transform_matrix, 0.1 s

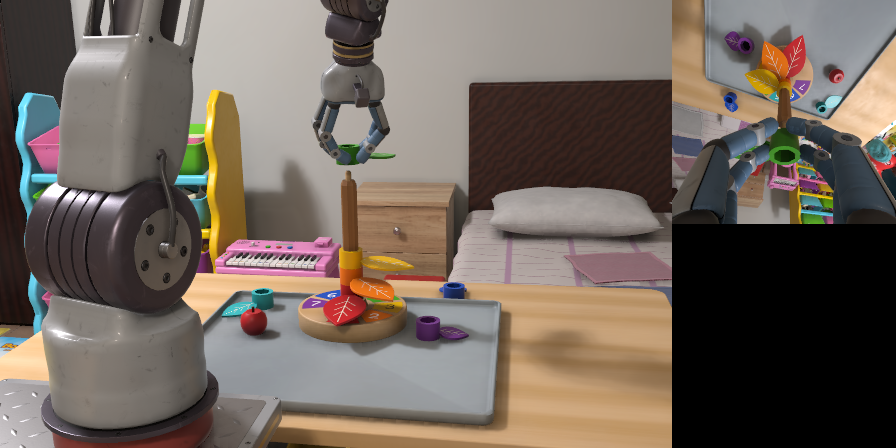R 813 -125 297, 29 11 -95, -38 92 -1, 8, tips 18 -13 144, 18 10 143, -18 24 146, -18 -23 147. Base. Camera -424 -379 504, 94 21 -25, 21 -98 -3
matrix: -0.879 -0.382 0.287 0.813 -0.366 0.924 0.111 -0.125 -0.307 -0.008 -0.952 0.297; gripper: 0.008; thumb: 0.018 -0.013 0.144; index: 0.018 0.010 0.143; middle: -0.018 0.024 0.146; ring: -0.018 -0.023 0.147
base: 0.000 0.000 0.000

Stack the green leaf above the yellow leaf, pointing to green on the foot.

matrix: -0.879 -0.381 0.288 0.813 -0.365 0.924 0.110 -0.125 -0.308 -0.008 -0.951 0.292; gripper: 0.007; thumb: 0.018 -0.013 0.143; index: 0.018 0.010 0.142; middle: -0.018 0.010 0.142; ring: -0.018 -0.009 0.143
